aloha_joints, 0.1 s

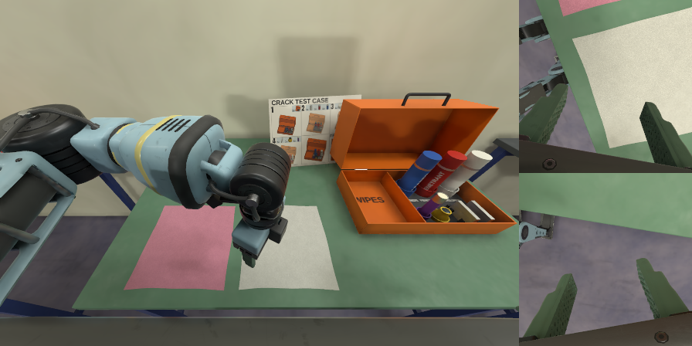R joints 104 118 -83 137 93 -91 -4, 208 -489 179, 1 -1 -100, 39 -92 1, 61. L joints 113 13 -91 119 -85 88 -13, 312 -1 177, 0 1 -100, 88 -48 0, 73. Torso joints 475. Base. Head 0 44. Camera 148 0 550, 72 0 -69, 0 -100 0
[1.965, 0.235, -1.591, 2.085, -1.490, 1.539, -0.224, 0.67, 1.823, 2.064, -1.457, 2.396, 1.626, -1.596, -0.062, 0.55, 0.475, 0.000, 0.000, 0.000, 0.001, 0.768]

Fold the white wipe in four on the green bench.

[1.954, 0.244, -1.609, 2.103, -1.513, 1.527, -0.154, 0.67, 1.813, 1.953, -1.473, 2.436, 1.603, -1.573, -0.043, 0.55, 0.474, 0.000, 0.000, 0.000, 0.001, 0.770]
